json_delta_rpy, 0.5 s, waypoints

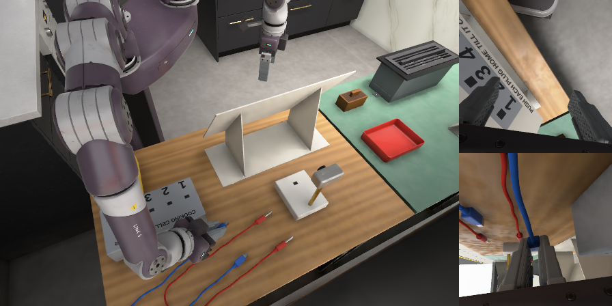R 415 -415 61, 40 64 -66, -89 45 -10, 14. L 403 94 214, 0 0 -100, 0 100 0, 94. Base. Camera 512 -635 720, -18 57 -80, 95 32 1

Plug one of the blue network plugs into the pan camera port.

{"right": {"position": {"x": 22.6, "y": 35.6, "z": 41.0}, "rotation": {"roll": -22.7, "pitch": -16.3, "yaw": 28.3}, "grip": 0.00}, "left": {"position": {"x": 0.1, "y": 0.7, "z": -0.1}, "rotation": {"roll": -0.1, "pitch": -0.1, "yaw": 0.0}}, "base": {"forward": 0.3, "left": 0.3, "turn_left": 0.1}}
